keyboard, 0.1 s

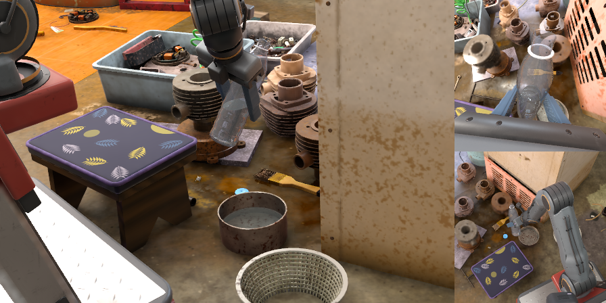R -21 651 1422, 11 89 44, 74 22 -63, 60. Camera 898, -4 47 88, 100 8 0

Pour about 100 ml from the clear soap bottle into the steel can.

> a6 f2 s10 k1 j2 x3
